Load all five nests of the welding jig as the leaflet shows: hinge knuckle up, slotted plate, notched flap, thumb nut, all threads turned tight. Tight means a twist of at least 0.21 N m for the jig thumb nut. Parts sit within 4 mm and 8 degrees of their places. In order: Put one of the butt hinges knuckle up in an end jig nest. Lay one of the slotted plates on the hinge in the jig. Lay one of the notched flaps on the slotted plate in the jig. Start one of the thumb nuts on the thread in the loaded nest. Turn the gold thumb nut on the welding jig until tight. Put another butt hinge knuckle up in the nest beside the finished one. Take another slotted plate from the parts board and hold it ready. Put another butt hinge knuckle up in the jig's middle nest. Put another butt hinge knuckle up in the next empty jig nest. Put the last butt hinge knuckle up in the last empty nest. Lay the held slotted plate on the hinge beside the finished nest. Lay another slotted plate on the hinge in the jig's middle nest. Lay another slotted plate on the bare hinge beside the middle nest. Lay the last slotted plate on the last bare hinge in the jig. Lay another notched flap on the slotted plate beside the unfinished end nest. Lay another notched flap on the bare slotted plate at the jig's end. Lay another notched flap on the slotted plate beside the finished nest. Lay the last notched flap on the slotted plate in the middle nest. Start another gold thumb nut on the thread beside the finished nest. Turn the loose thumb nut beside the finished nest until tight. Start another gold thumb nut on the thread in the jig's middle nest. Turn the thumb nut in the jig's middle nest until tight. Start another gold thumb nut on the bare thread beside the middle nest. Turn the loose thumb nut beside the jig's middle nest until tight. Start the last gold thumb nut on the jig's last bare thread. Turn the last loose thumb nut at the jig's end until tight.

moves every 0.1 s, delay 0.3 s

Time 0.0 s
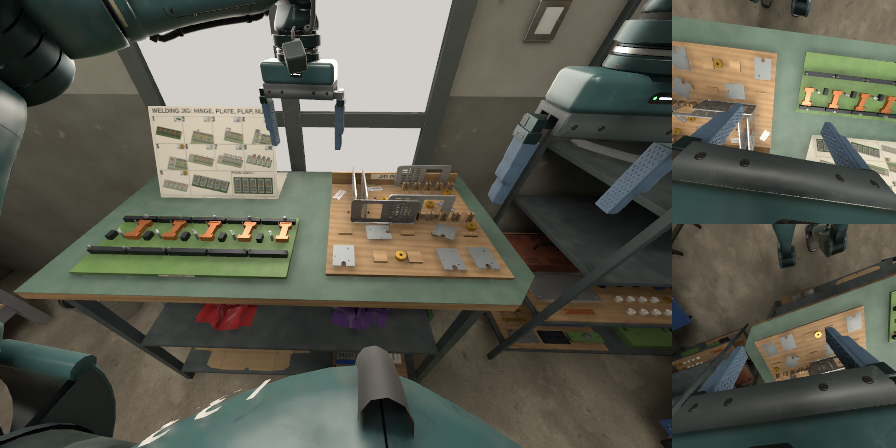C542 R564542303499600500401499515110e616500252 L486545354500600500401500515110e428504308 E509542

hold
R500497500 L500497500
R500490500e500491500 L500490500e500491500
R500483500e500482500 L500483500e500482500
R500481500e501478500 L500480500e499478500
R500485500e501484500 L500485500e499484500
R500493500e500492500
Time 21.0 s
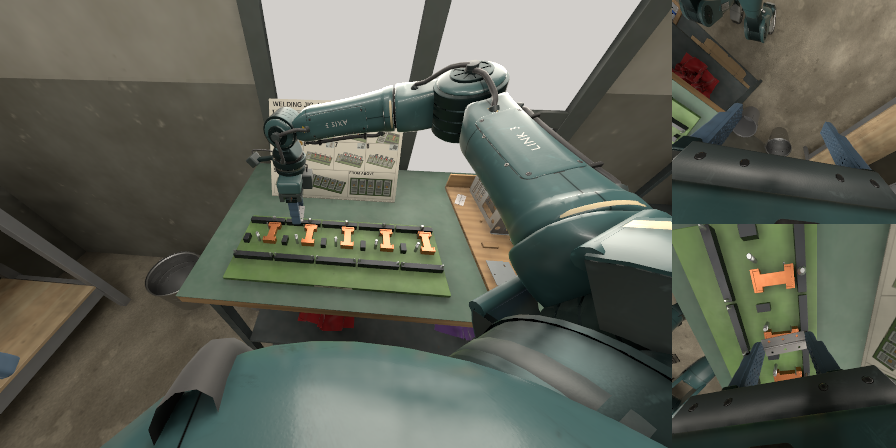C546 R471602356501600499502501600057e536531334 L395575258500600500411500455110e371534187 E475546

R493511500
hold
hold
hold
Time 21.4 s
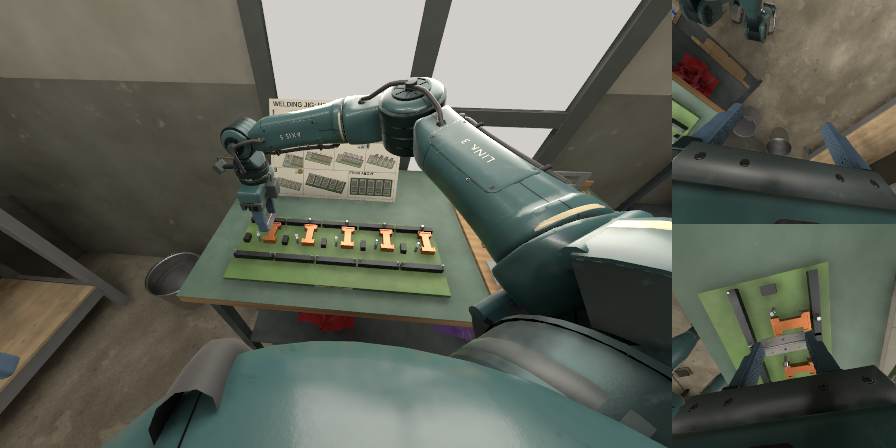C546 R456606354500600500509500600057e525535332 L395575258500600500411500455110e371534187 E475546

hold
R500504505500501500500
R500509510
R500517509499501501500
R500520506
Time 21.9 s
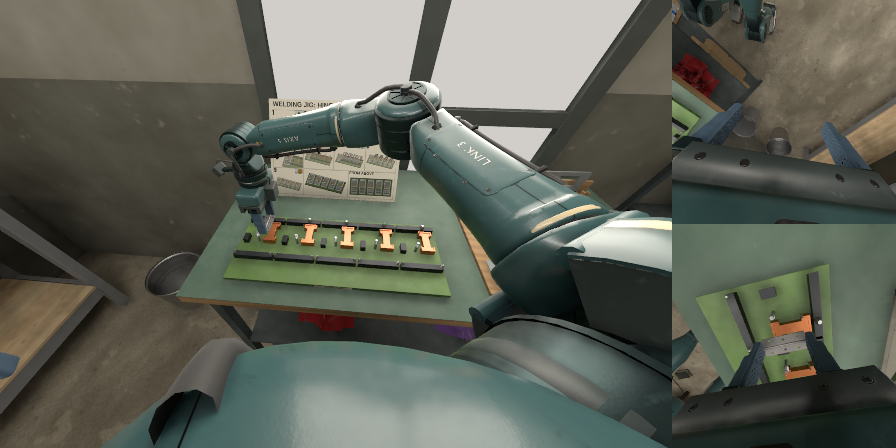C546 R456606354500600500508500600057e525535332 L395575258500600500411500455110e371534187 E475546

R500518502
R500512500
R500508500
R500506500
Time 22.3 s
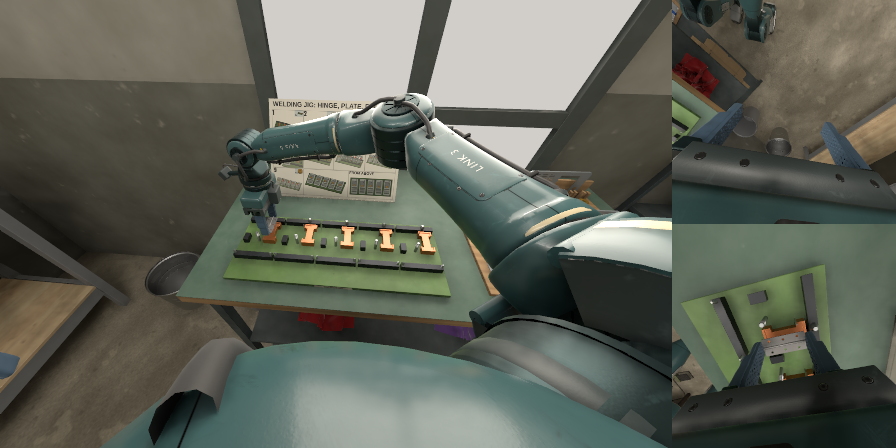C546 R456613357499600499510501600057e524540332 L395575258500600500411500455110e371534187 E475546

R500504500
R500503500
R500502500
R500502500500500500510
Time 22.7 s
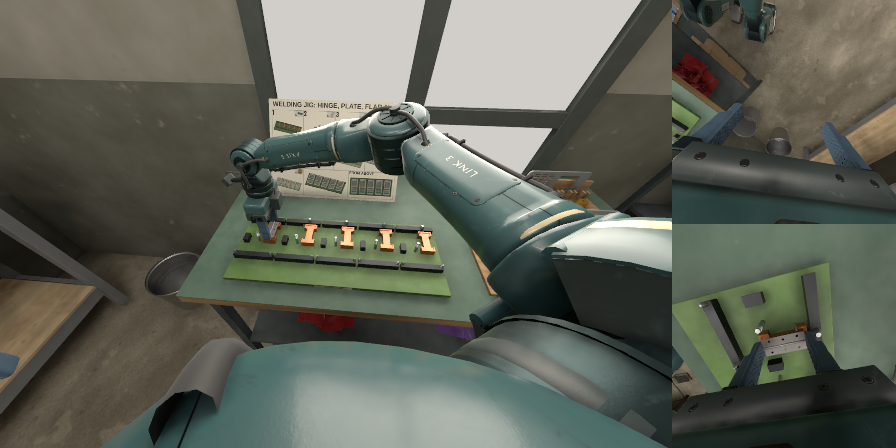C546 R456617357499600499510501600057e523542332 L395575258500600500411500455110e371534187 E475546

R500501500500500500506
hold
hold
hold
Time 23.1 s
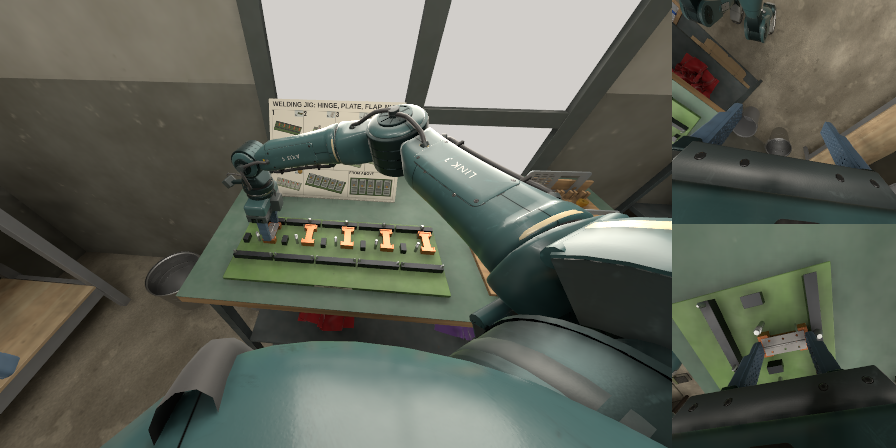C546 R456617357499600499510501600065e523542332 L395575258500600500411500455110e371534188 E475546

hold
R500488502
R502475503500501500460
R511463504501503500460
R523463503500506499460
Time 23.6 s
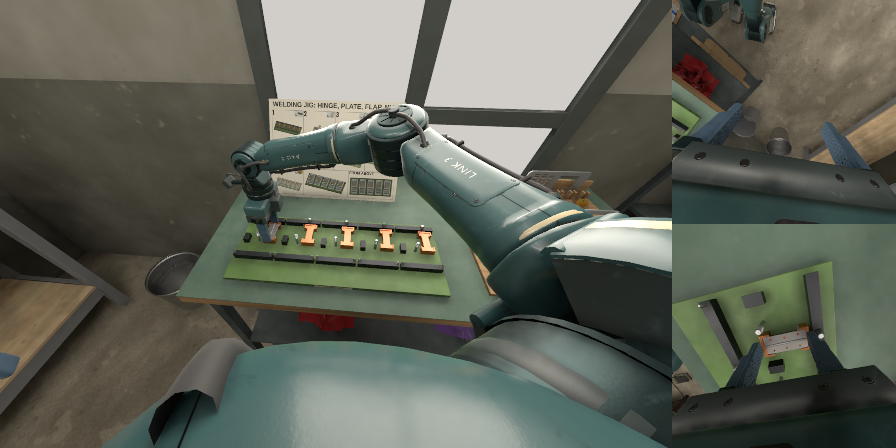C546 R456617357499600499510501600063e523541332 L395575258500600500411500455110e371534188 E475546

R539473505500510500500e541475507
R552487506500514500500
R559494507500516499500
R559496508499516499500
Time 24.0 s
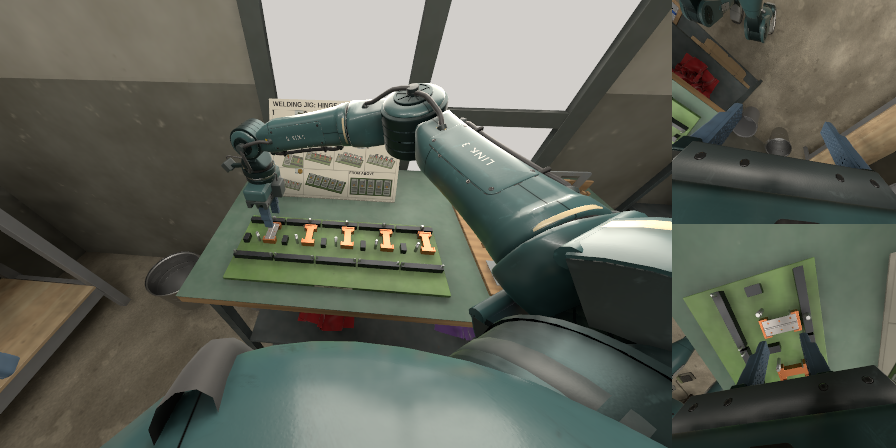C546 R462603358500600500516500599034e534532334 L395575258500600500411500455110e371534187 E475546

R559497508499515499500
R559497507500515500500
R558496507500516500500
R558496508500516499500
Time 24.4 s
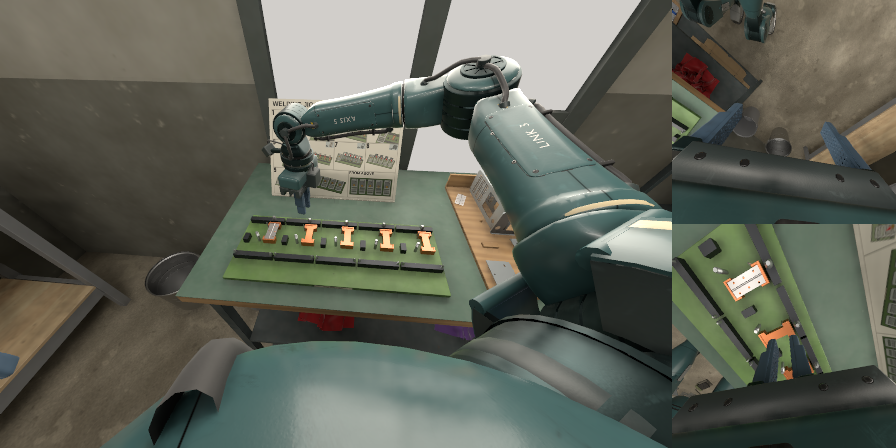C546 R487600361500600500537500593017e557528335 L395575258500600500411500455110e371534187 E475546

R558496508499516499500e545498484
R559496508500515499500
R559496508500515499500
R559496507500516499500
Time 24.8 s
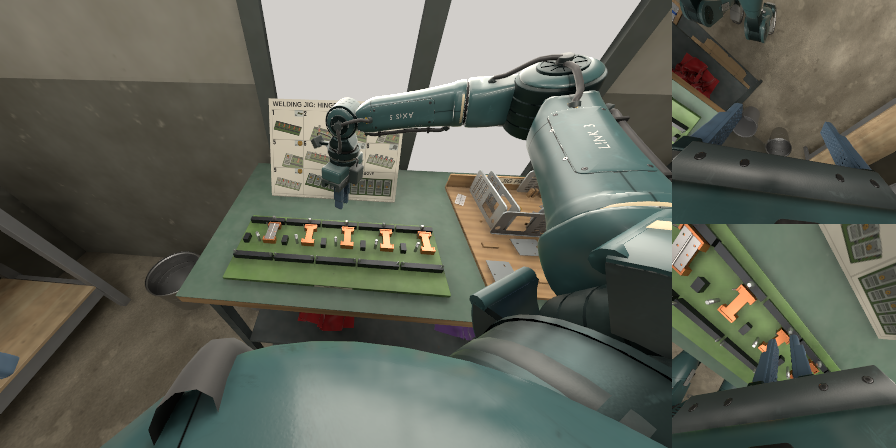C546 R511599363500600500557500582017e578527329 L395575258500600500411500455110e371534187 E475546

R558495508500516499500
R558496508500515499500
R558496508500515499500
R559496507500516499500
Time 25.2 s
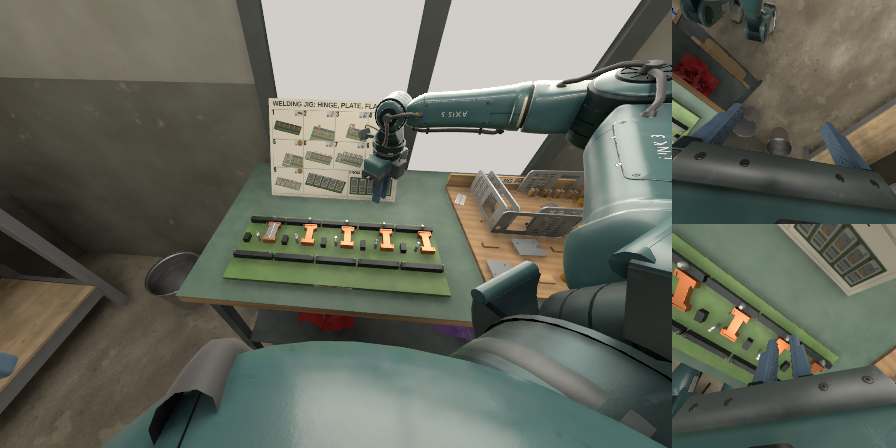C546 R536597366500600500575500567017e595530320 L395575258500600500411500455110e371534187 E475546

R559495508500516500500e524507476
R558496508500515500500e520505478
R558496508500515499500
R558496508500515499500
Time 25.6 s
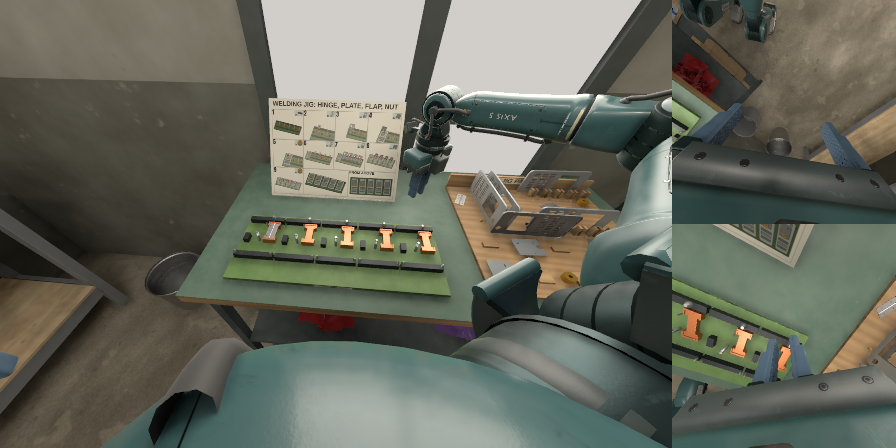C546 R560595369500600500588500548017e607534310 L395575258500600500411500455110e371534187 E475546

R559496508501516499500
R559496507501516499500
R559496507500516499500
R558496508500515499500
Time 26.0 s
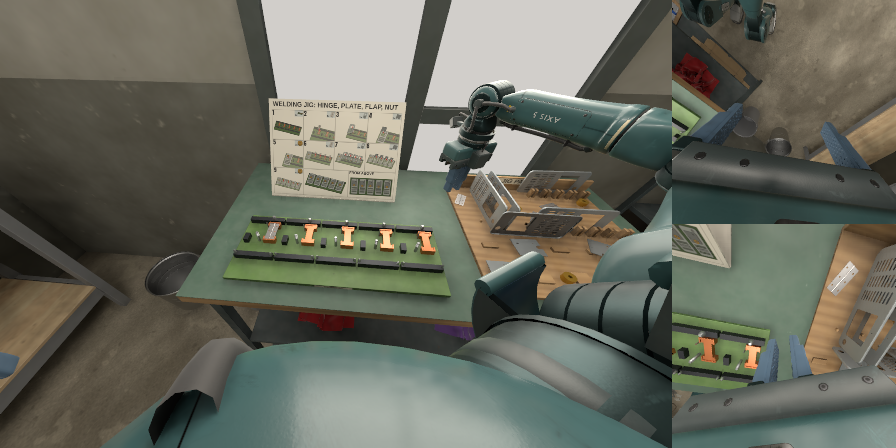C546 R585594372500600500596500528017e613537302 L395575258500600500411500455110e371534187 E475546

R558496508500515499500
R555497507501515499500
R540505505501511499500
R523511504500506499500
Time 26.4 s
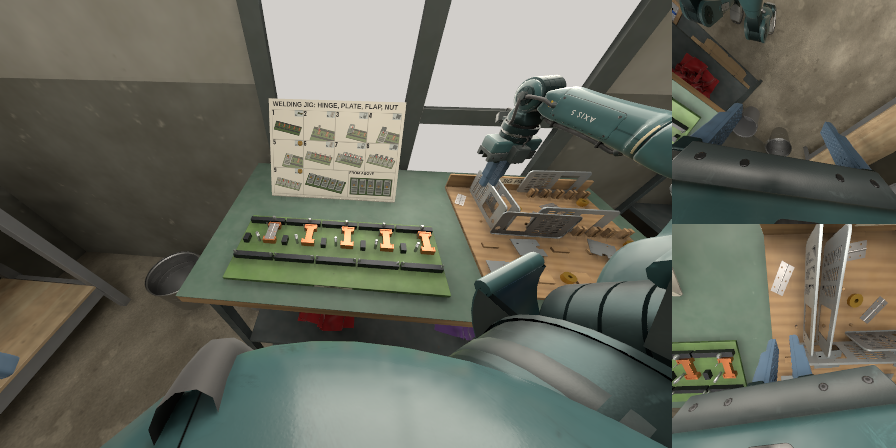C546 R609592374500600500600500505017e614538301 L395575258500600500411500455110e371534187 E475546

R509510503500502499500
hold
hold
hold
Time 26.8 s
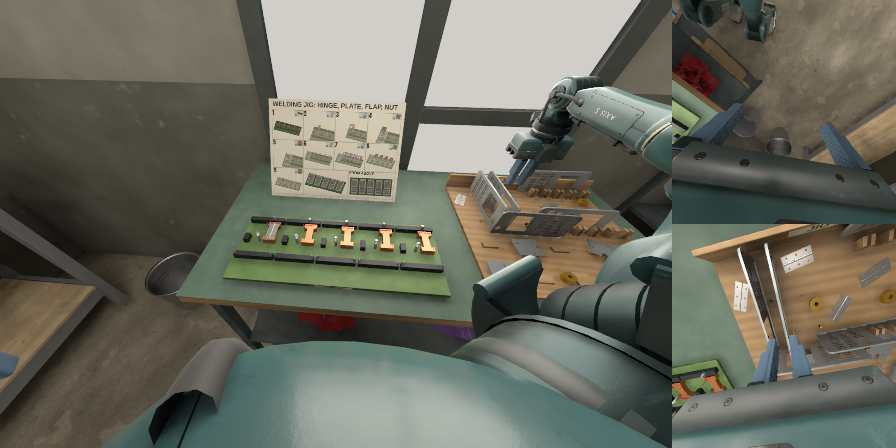C546 R624595376501600499600499491017e613538302 L395575258500600500411500455110e371534187 E475546

R499508501500500501500
R499516502500501502500
R499521502500500502500
R499521501500500501500
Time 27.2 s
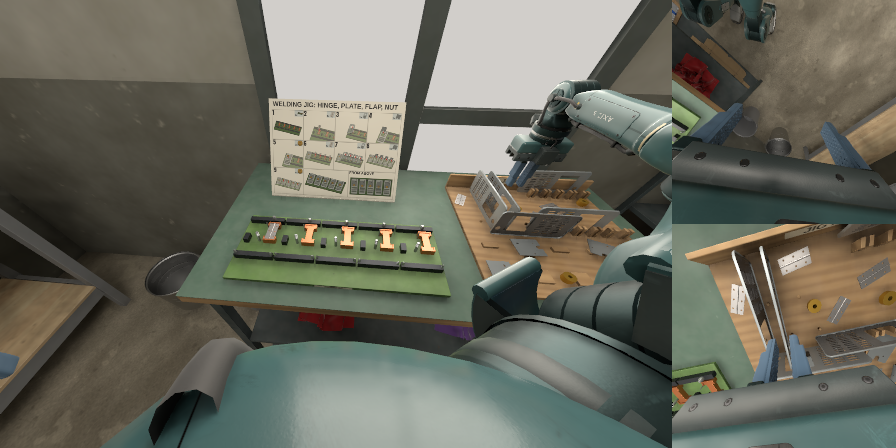C546 R624595376501600500600499491017e613538303 L395575258500600500411500455110e371534187 E475546

R500516500
R500510500
R500505501
R499503500
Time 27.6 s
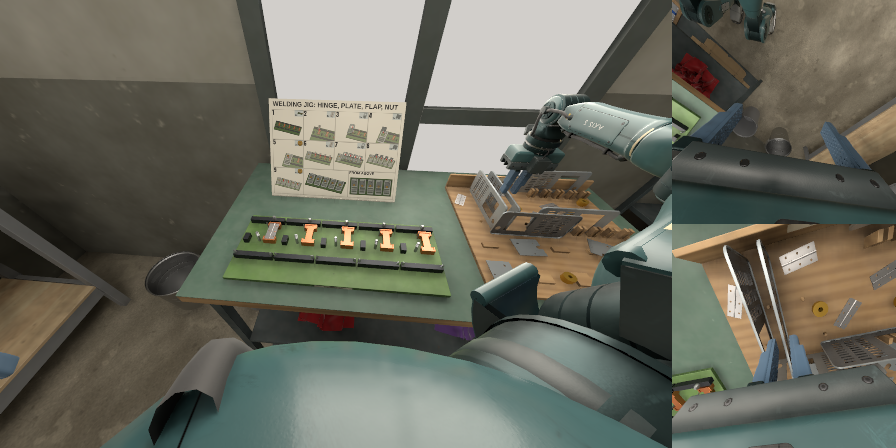C546 R624604377499600500600501491017e612539304 L395575258500600500411500455110e371534187 E475546

hold
hold
hold
R500500500500500500483
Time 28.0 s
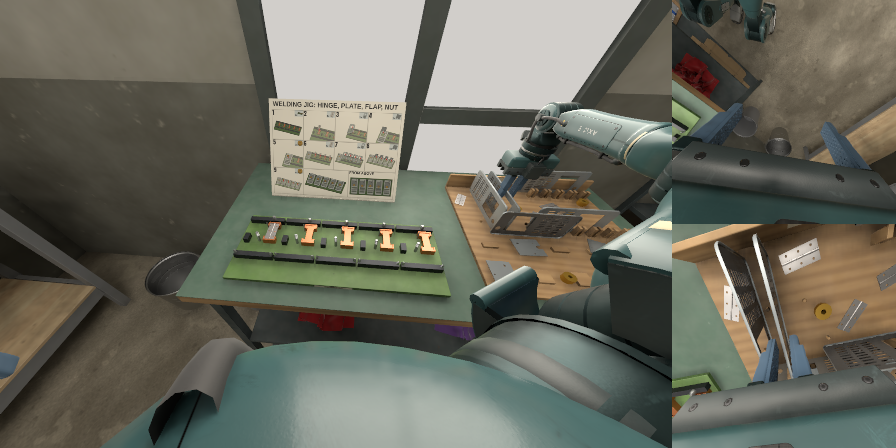C546 R624606377499600500600501491017e612539304 L395575258500600500411500455110e371534187 E475546

hold
hold
hold
hold
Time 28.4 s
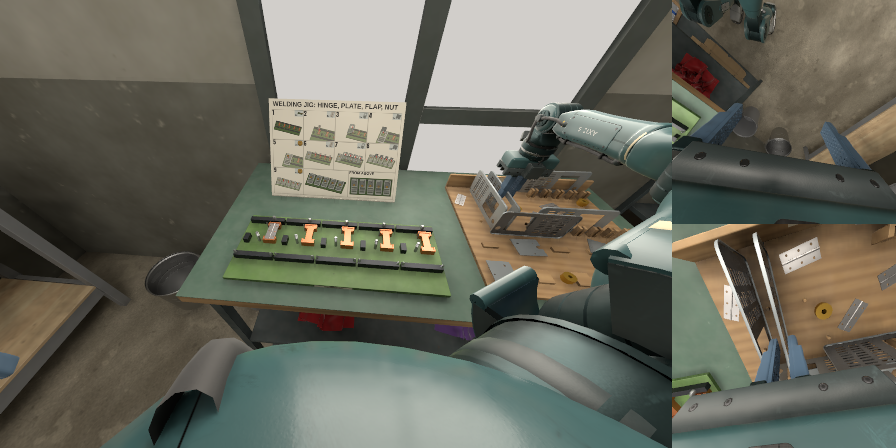C546 R624606377499600500600501491004e612539304 L395575258500600500411500455110e371534187 E475546

hold
R500487500 L510497511502500496500
R500473500 L522494523504500491500
R500460501 L532491534506501487500
R500454501 L538490539507501485500
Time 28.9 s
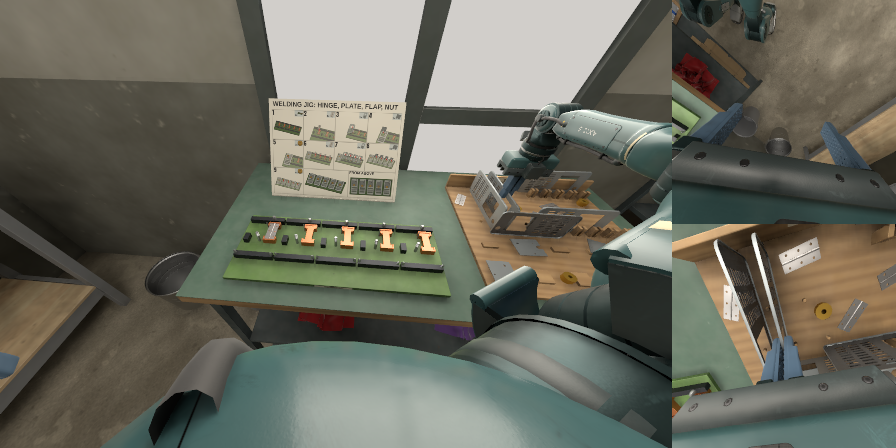C546 R624604377499600500600501491003e612539304 L397575259502600501411502455110e371533188 E475546

R499450499e498489500 L541488543508501484500
R494452497e499488500 L542488543508501483500e500482531
R479460491499498502500 L541487544509501483500
R464471484498496505500 L541487544509500483500
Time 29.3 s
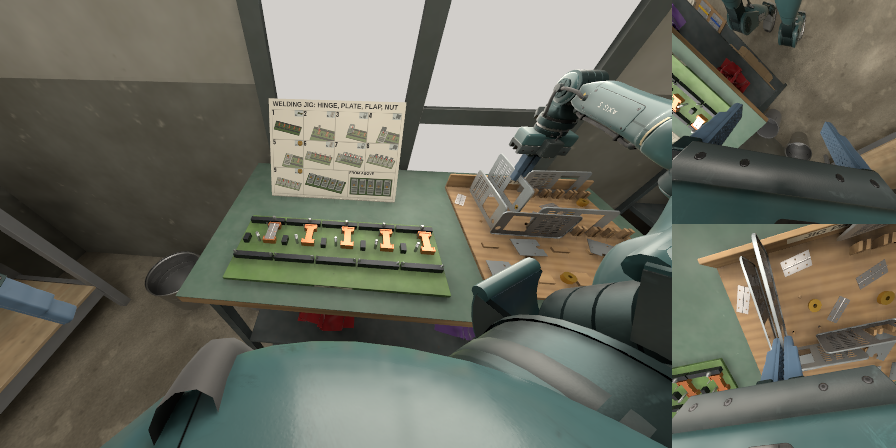C546 R623586377499600500600501491003e612536303 L411571275522597510413524457110e370526200 E475546

R453484479497495506500 L541487543509500483500
R446494476496495507500 L541486543509501483500e504495534
R443499475496495508500 L541487543509501483500e505497534
R443500475496495509500 L541490542509500484500e505501534
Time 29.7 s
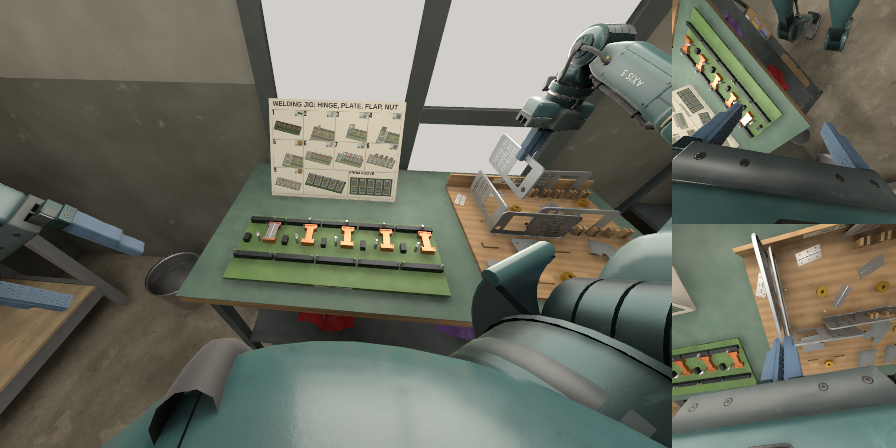C546 R610573371494600498600506496003e615536300 L429565293544587520421548462110e371521214 E475546

R443500475497495509500 L537498534507500488500e505505531
R443499475497495509500 L531506526504500492500e506504528
R443499474497494509500 L523512517502500496500e506503522
R443499475497494509500 L516513510
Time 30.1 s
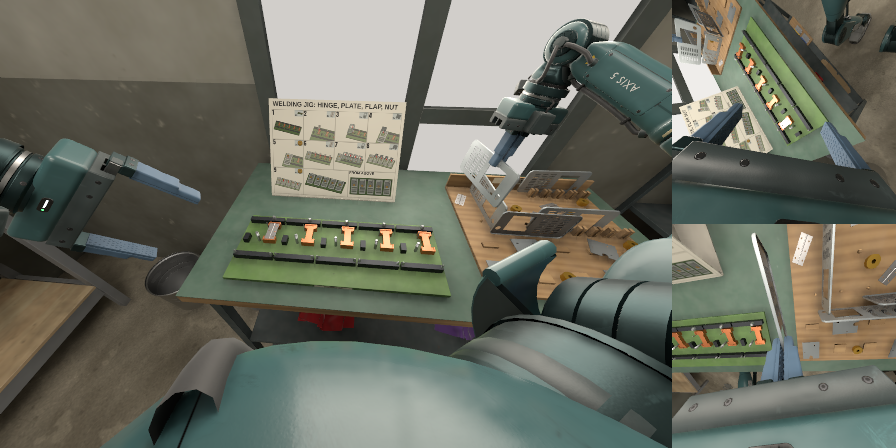C546 R587573361484598493599516502003e617539297 L445562309561574529433568469110e373521229 E475546

R443500475497495509500 L509509504
R442500475497495509500
R442499474498495509500
R443499474498495509500
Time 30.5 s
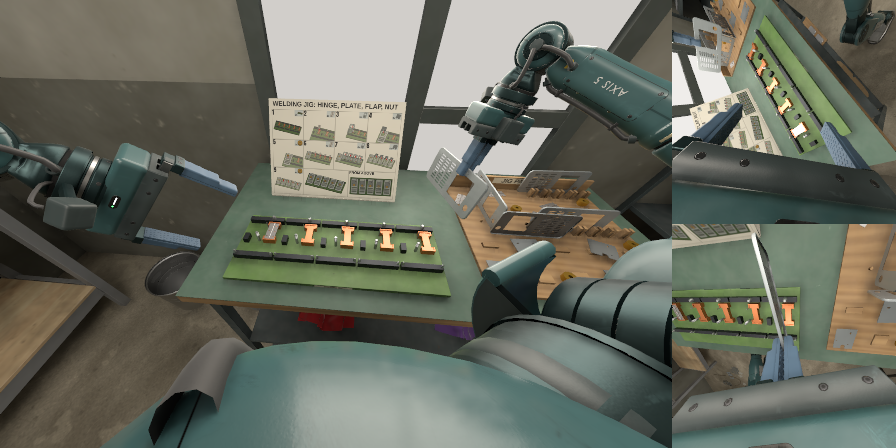C546 R564572352474596488596528509003e616538297 L453566314564571530436570470110e375522236 E475546

R443499475498495509500
R443499475497495509500e489487514
R443499474498495510500e487485515
R443498475498495510500
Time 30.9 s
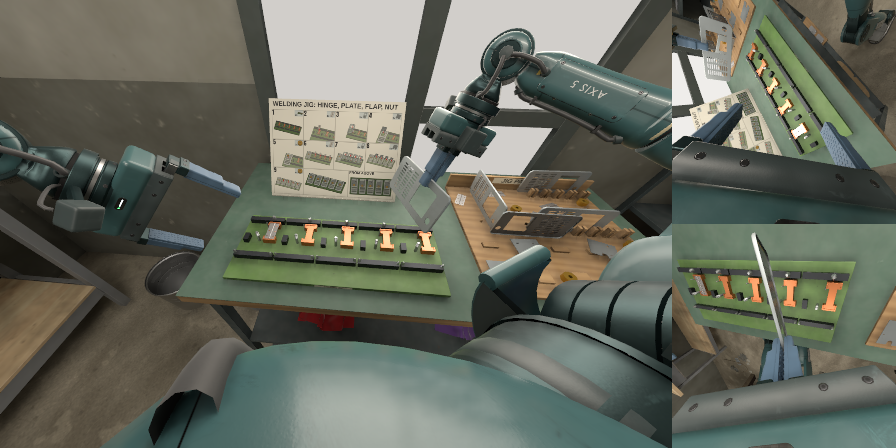C546 R541571342464592484591538516003e614536301 L453566314564571530436570470110e375522236 E475546

R443499475498495509500 L500500500
R443499475498496509500
R443498474498496510500
R443498474499496510500e472485522
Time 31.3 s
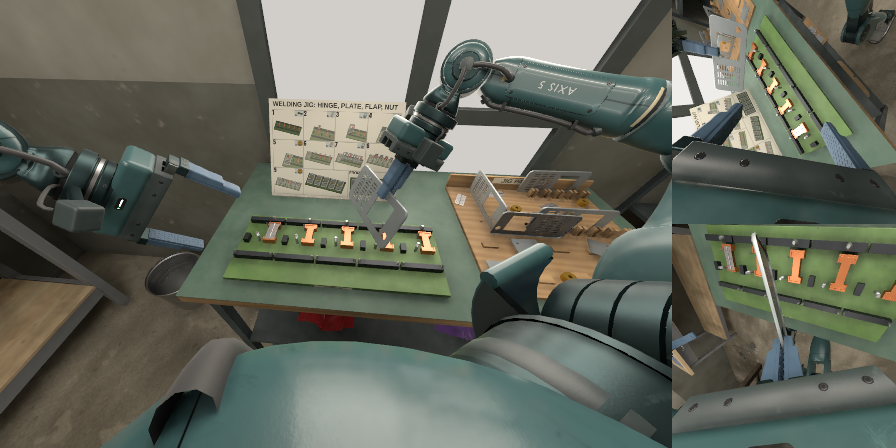C546 R517570332455587479584549521003e607529309 L453566314564571530436570470110e375522236 E475546

R443498475499496510500e467485523
R443498475499495510500e465486523
R444497474499496510500
R445497475499496510500
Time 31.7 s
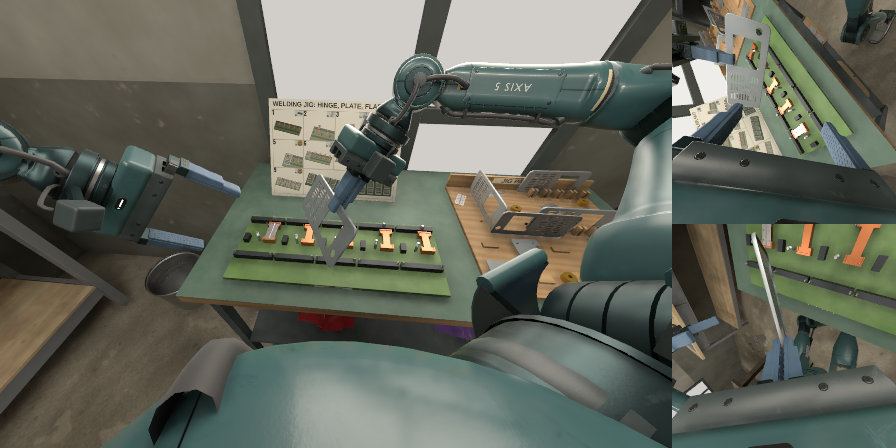C546 R494569322446580475576559526003e596523318 L453566314564571530436570470110e375522236 E475546

R452498478499497509500
R462498483499498507500
R478499490499499504500
hold
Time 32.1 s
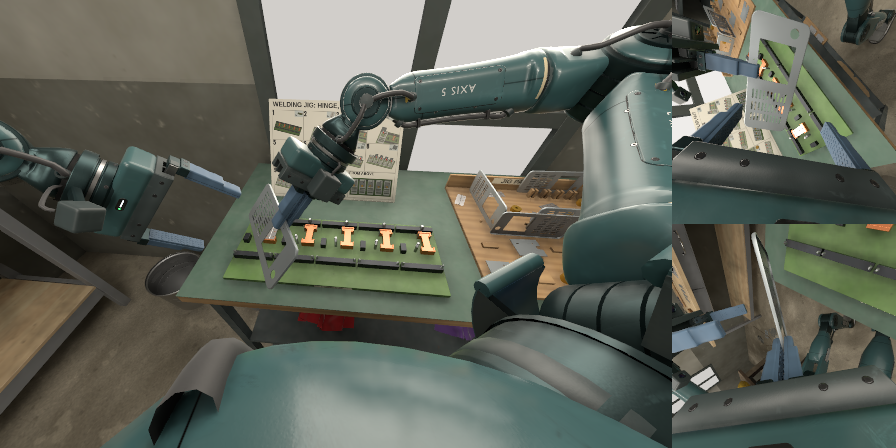C546 R472569312439573471567568530003e580519327 L453566314564571530436570470110e375522236 E475546

hold
hold
L503503498500500498500
R499500500500500501500 L507507497500499498500
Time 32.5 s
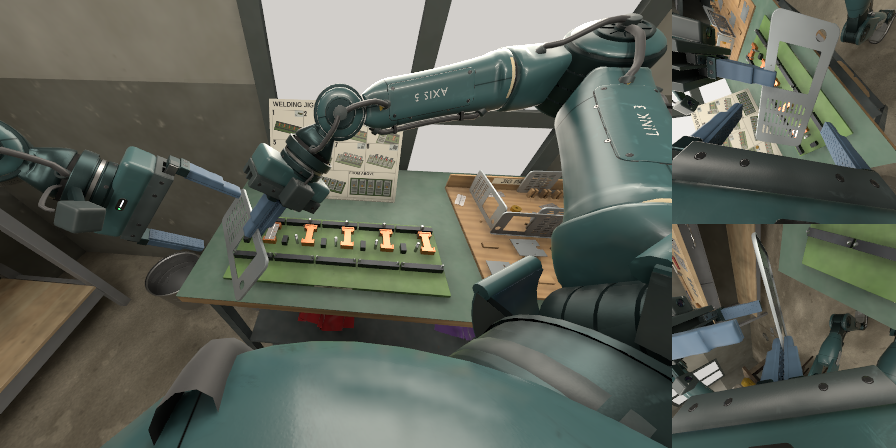C546 R466568310437571470565570530003e575519328 L453566314564571530436570470110e375522236 E475546

L510510498500499498500
L511511501
L510512503
L509510504
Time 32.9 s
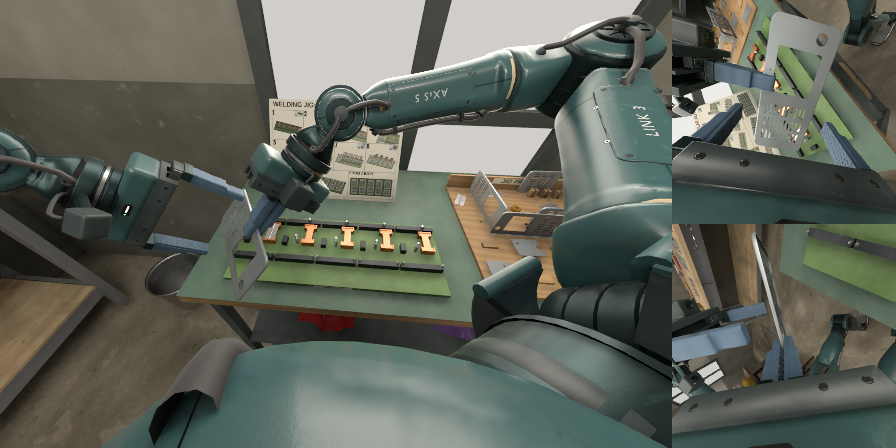C546 R466568310436571470564571530003e575519328 L455569314565569531438572469110e375523236 E475546

L507507503
L505505502
L503503501
hold
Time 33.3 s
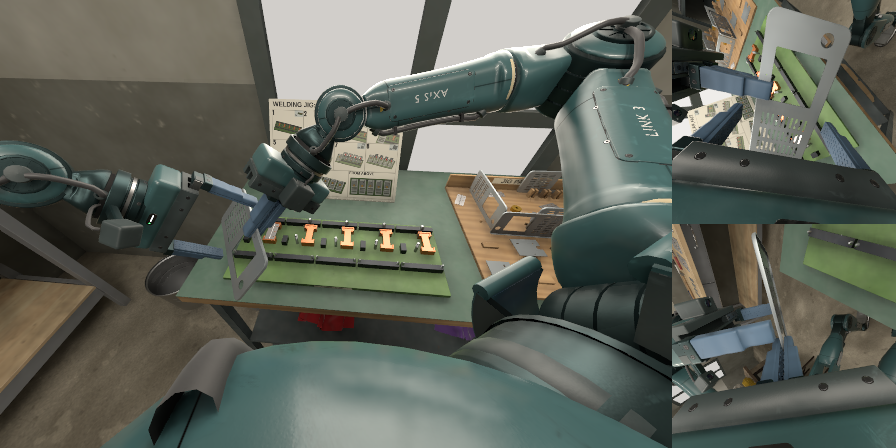C546 R466568310436571470564571530003e575519328 L459573315565569530438572469110e376524240 E475546

hold
L500500500500500500464
hold
hold
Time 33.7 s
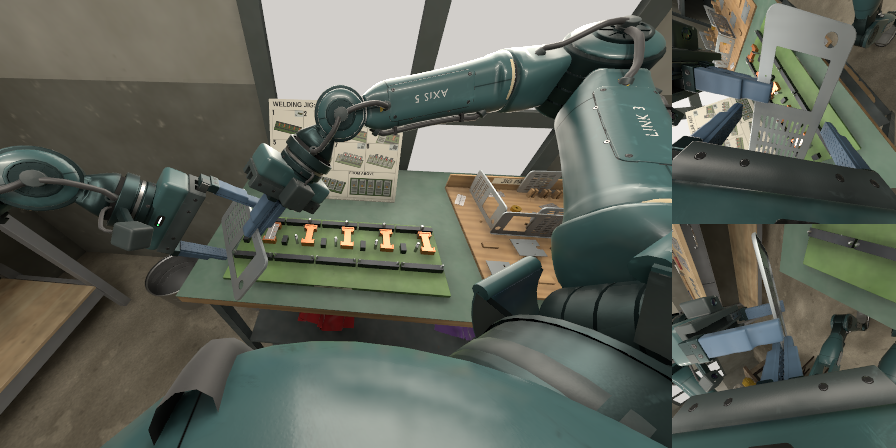C546 R466569310436571470564571530003e575519328 L460574315565569530438572469110e376524241 E475546

hold
hold
hold
hold
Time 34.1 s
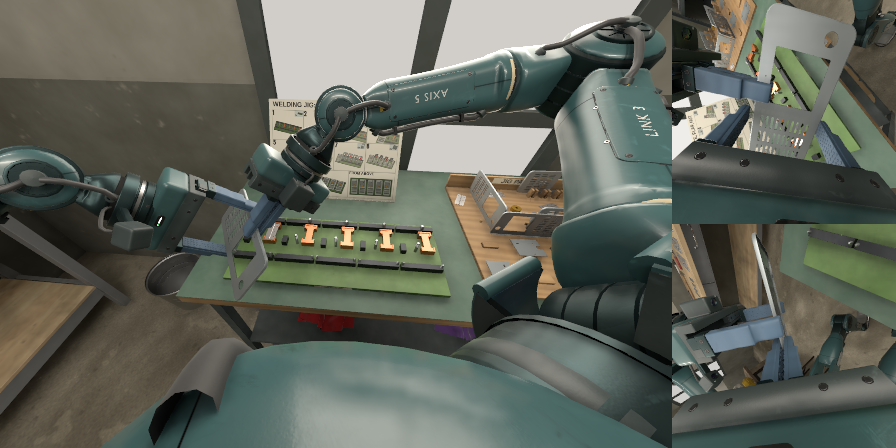C546 R466568310436571470564571530003e575519328 L460574315565570530438572469086e376524241 E475546

hold
R500501500500500500521
hold
hold
hold
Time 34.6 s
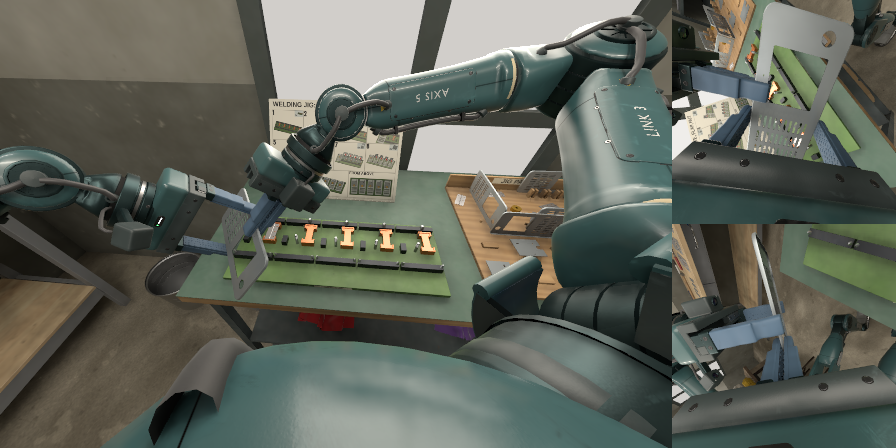C546 R466568310436571470564571530008e575519328 L460574315565569530438572469085e377524241 E475546

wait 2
R504495502
R511487505
R522482508500500499540
R534483510500501498540
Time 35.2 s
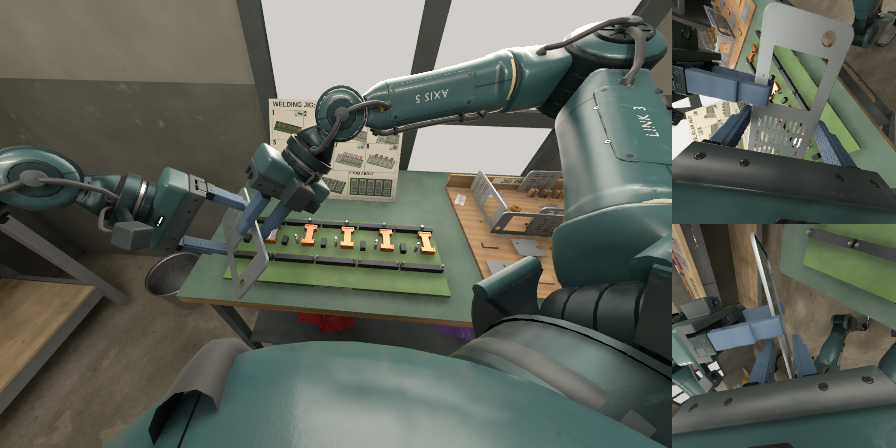C546 R466568310436571470564571530024e576519328 L460574315565569530438572469085e377524241 E475546

R546491509500502496540e540505479 L499502503496496500500
R554504505500502494533 L498507507487488500500
R559513502500503492500 L497511512478478500500e515479517
R560517501500503492500 L495514516471470500500e522473523
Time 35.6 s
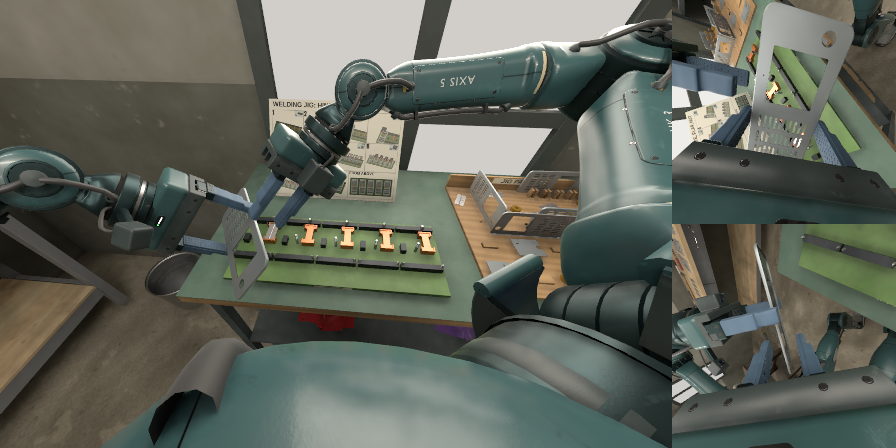C546 R477562313437572471566570529043e589521322 L460574315565569530438572469085e377524241 E475546

R561516501500504492500 L494516518469464501500e526472525
R561516501501504492500 L493517518469462502500e530474526
R560516501501503491500 L493516518471460502500e533476526
R560517501501503491500 L493516518473459503500e535479525
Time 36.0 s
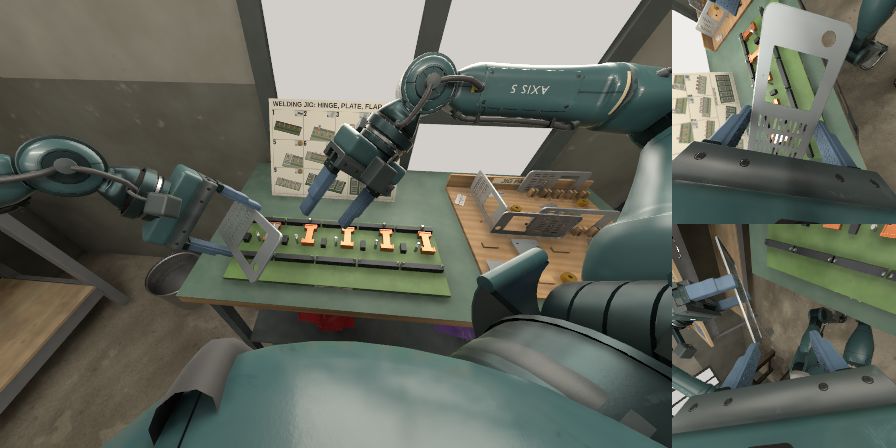C546 R502566314443578473573563526071e607530309 L458579321556579526457554428085e385514250 E475546

R560517502500504491500 L493516519476458504500e538481525
R561516502501504492500 L493516519478457506500e534492525
R561516502501504492500 L492515518480456507500e527504524
R561516502501504492500 L492517517481455507500e522513523
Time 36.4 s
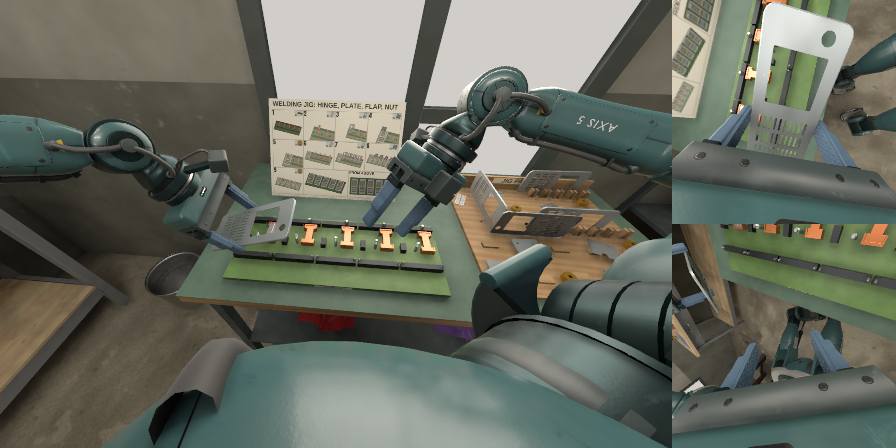C546 R527573314450584477581554523071e620544291 L455586328540590518507516402085e400505261 E475546

R561516502501504491500 L492516518484454508500e522516523
R561516502501504491500e505510460 L493515518486453509500e523519523
R561516501501504492500e506493459 L493515518488453510500e523521522
R561516501501504492500e506479460 L493517516491453511500e523523520
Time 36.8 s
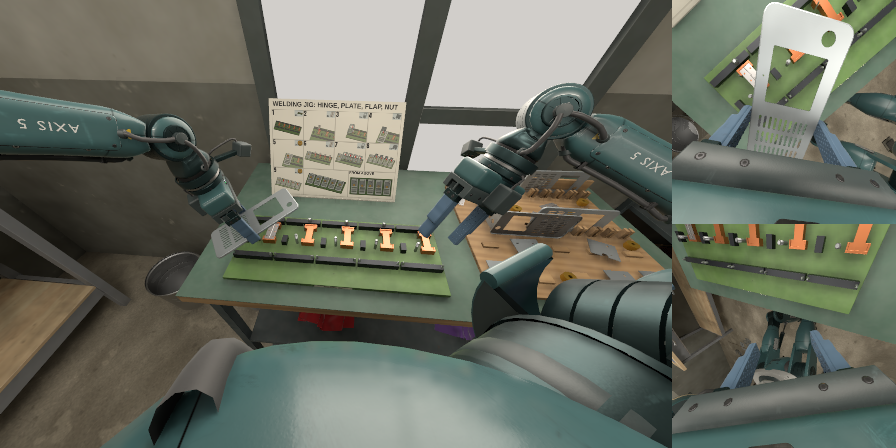C546 R552580314458588481587546518071e624556272 L452592336521597510565493424085e410509271 E475546

R561516501501504492500e505471464 L495518512494464510500e519522516
R561516502501504492500e502476470 L497520507497482505500e509521510
R561515502502504492500e500488476 L499516504e501516505
R561515502502504492500e498496481 Le498510502
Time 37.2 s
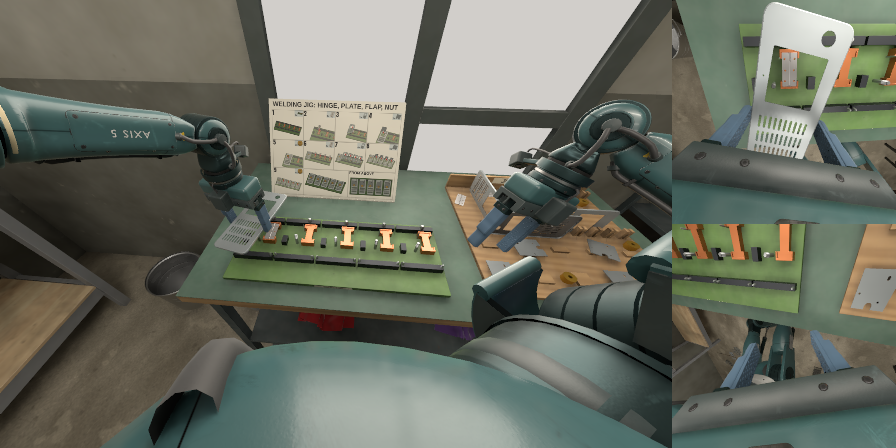C546 R577586315466593484592536513071e626550256 L449599343503600501598497482085e419519279 E475546

R561515502502504492500e498499487
R561516502502504492500e499498490
R561516502502504492500e499499492
R561515502502505493500e500499497
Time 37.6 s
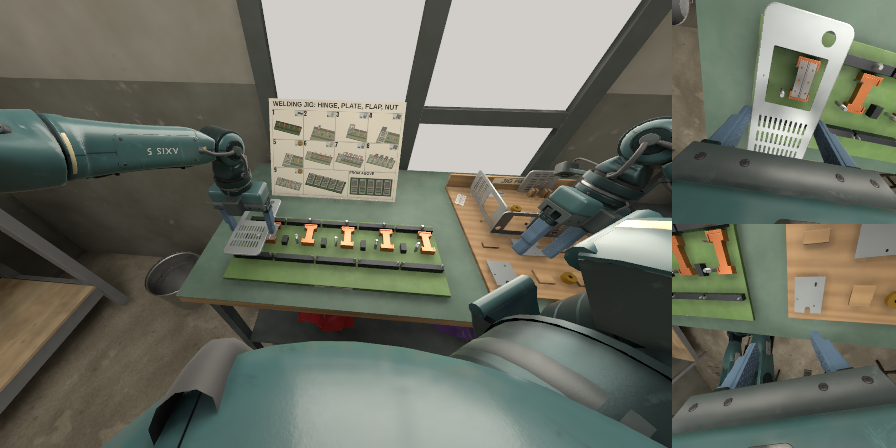C546 R602593315475596488596526508071e626547247 L449604345500600500600500491085e419523281 E475546

R561514502503505493500e500498500
R562516501503504492500e500502502
R561515502503504492500e501500507
R561515503503505493500e502499512
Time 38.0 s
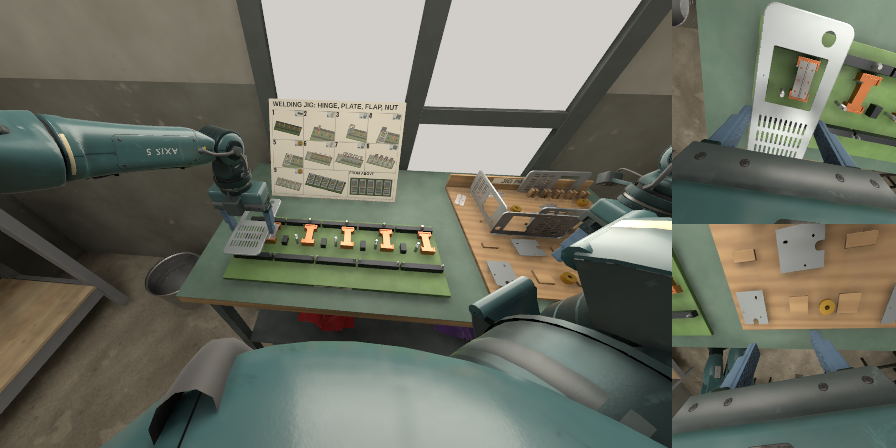C546 R627598315484598492599517502071e626546246 L449604345501600500600500491085e419523281 E475546

R561515503503505493500e502502516 L500500500
R561515502503504492500e502503519
R551516502502503493500e501502519
R533518502502502495500e501504515
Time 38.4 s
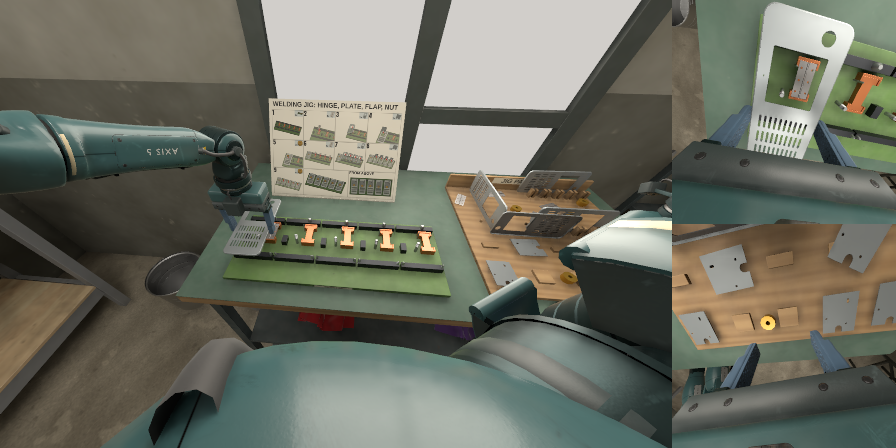C546 R653605315492600497600508496071e626547250 L449604345501600500600499491085e419523280 E475546

R515515502e500505508
R505508501 L500500500
R501502501
hold
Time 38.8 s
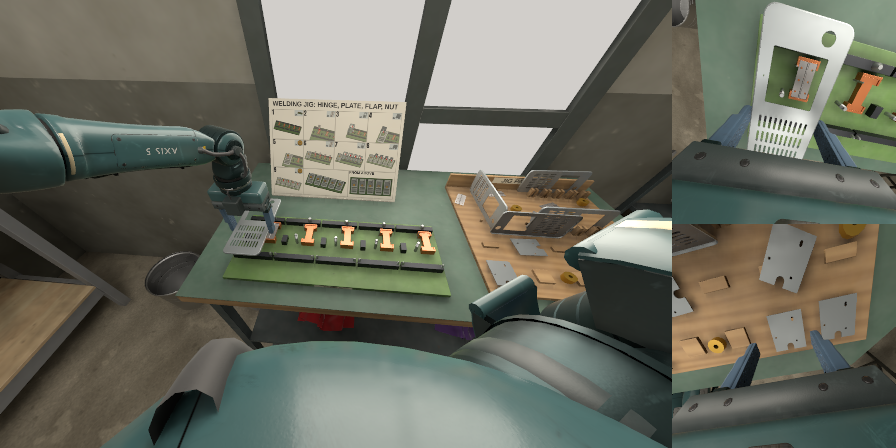C546 R670612315499600500600501492071e626548256 L449604345501600500600499491085e419523280 E475546

hold
L499504498500499501500
L497509496501499502500
L497514496
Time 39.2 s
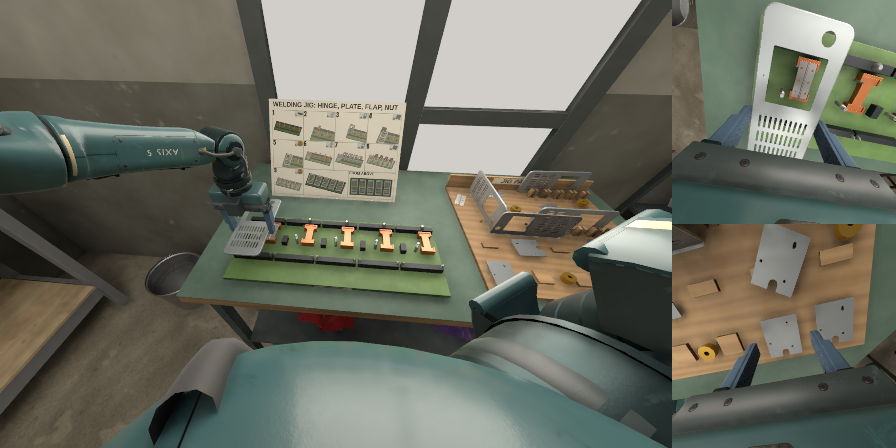C546 R671614315500600500600500492071e626549256 L449605345501600500600499491085e419523281 E475546

L498516498
L499519499
L500519500e499514502
L500516500e498515502
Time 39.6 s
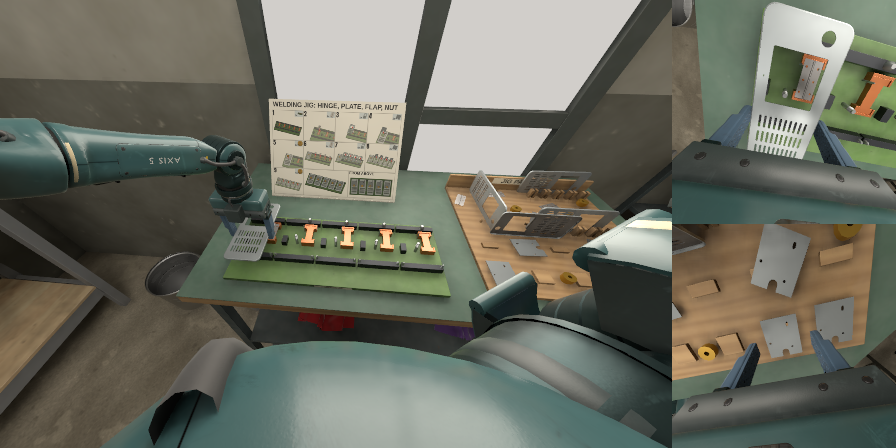C546 R671614315500600500600500492071e626549256 L448610343499600501600501492085e419525281 E475546

L500512500e497513501
L500508500
L500506500
L500504500
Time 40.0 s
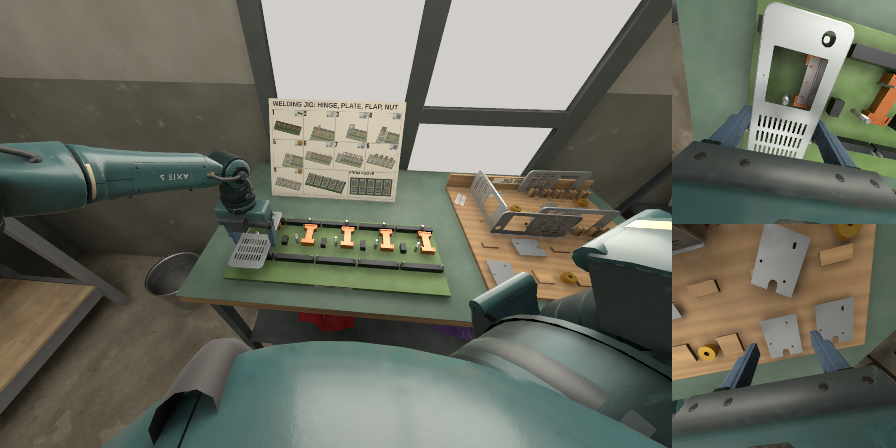C546 R671613315500600500600500492071e626549256 L448617343499600501600501492085e418531282 E475546

L500503500
hold
L500501500500500500510
L500501500500500500509
